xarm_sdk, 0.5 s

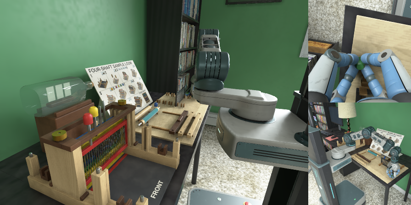R 258 -538 28, 0 0 -100, 69 72 0, 14, tips 0 -16 155, 17 0 157, 0 18 157, -16 0 157. Base. Camera 268 679 388, 23 -92 -33, -97 -25 2
arm.set_servo_cartesian([257.8, -537.9, 27.8, -179.8, 0.1, 136.2])
arm.set_gripper_position(75)
arm.move_thumb(0.0, -15.7, 155.5)
arm.move_index(16.8, 0.0, 156.7)
arm.move_middle(0.0, 17.6, 156.9)
arm.move_ring(-16.4, 0.0, 156.7)
base.move(0.0, 0.0, 0.0)

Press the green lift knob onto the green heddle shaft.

arm.set_servo_cartesian([271.8, -496.7, 53.3, -179.8, 0.1, 136.2])
arm.set_gripper_position(0)
arm.move_thumb(0.0, 12.9, 135.3)
arm.move_index(-28.2, 0.0, 115.7)
arm.move_middle(0.0, -28.3, 116.0)
arm.move_ring(28.6, 0.0, 115.7)
